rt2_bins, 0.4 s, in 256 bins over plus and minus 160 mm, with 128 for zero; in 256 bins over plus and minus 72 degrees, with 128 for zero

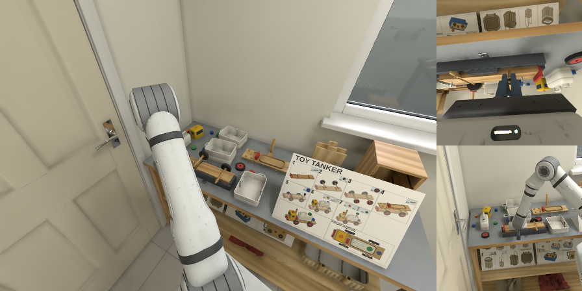R 507 -347 839, 12 -69 -72, 99 17 0, 7. Base. Head -51 39. Camera -22 83 1534, 49 -60 -63, -78 -63 0

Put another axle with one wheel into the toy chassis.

0 129 129 124 128 129 127 255 128 128 128 128 128
